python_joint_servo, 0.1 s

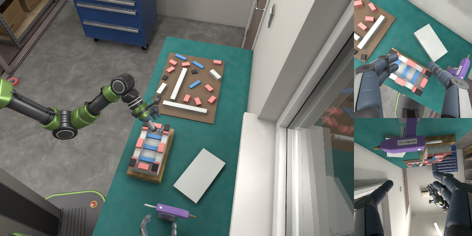R joints 19 6 98 56 -56 -165, 614 -194 229, 31 85 -42, -94 34 0, 83, tips 0 -51 145, 12 49 147, -12 49 147. L joints 7 19 112 45 -97 99, 639 201 312, 50 -2 -87, 10 -99 8, 59, tips 0 38 145, 12 -38 146, -12 -38 146. Torso joints 706. Base. Camera 643 -411 1302, 7 53 -84, 99 -12 1
right.servo_j([0.338, 0.109, 1.703, 0.971, -0.981, -2.873])
right.gripper.move(0.083)
right.move_thumb(0.000, -0.051, 0.145)
right.move_index(0.012, 0.049, 0.147)
right.move_middle(-0.012, 0.049, 0.147)
left.servo_j([0.127, 0.327, 1.957, 0.790, -1.695, 1.721])
left.gripper.move(0.059)
left.move_thumb(0.000, 0.038, 0.145)
left.move_index(0.012, -0.038, 0.146)
left.move_middle(-0.012, -0.038, 0.146)
torso.move(0.706)
base.move(0.000, 0.000, 0.000)

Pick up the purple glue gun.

right.gripper.move(0.084)
right.move_index(0.012, 0.050, 0.147)
right.move_middle(-0.012, 0.050, 0.147)
left.servo_j([0.126, 0.328, 1.956, 0.790, -1.695, 1.721])
left.gripper.move(0.060)
left.move_thumb(0.000, 0.039, 0.145)
torso.move(0.681)
